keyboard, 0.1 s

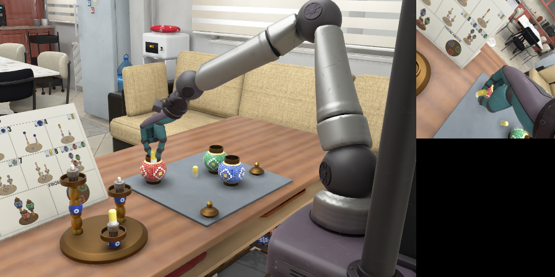R -144 418 1123, 0 100 1, -85 0 53, 5, tips 16 32 124, 16 58 125, 7 45 63, -10 42 56, -22 42 51. Base. Camera 566, 1 31 95, 100 -2 0

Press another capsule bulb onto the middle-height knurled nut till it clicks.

> a9 r5 s20 q1 x5
